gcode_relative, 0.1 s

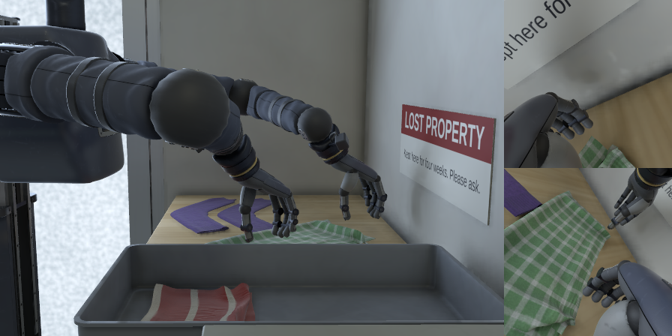R 422 -8 68, 0 0 -100, 75 66 0, 53, tips 15 13 124, 21 80 125, 4 80 125, -12 80 121, -28 82 110. L 627 161 68, 1 0 -100, -95 -32 -1, 52, tips 15 -13 124, 21 -80 125, 4 -80 125, -12 -80 122, -28 -83 109. Base. Camera 473 -1061 355, -7 99 -15, 100 7 0

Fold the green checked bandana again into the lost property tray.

T1 G91 G1 X0.1 Y0.0 Z4.1 A0.0 B0.0 C0.0 S52.4
T2 G91 G1 X-0.1 Y0.1 Z4.2 A0.0 B0.0 C0.0 S52.1
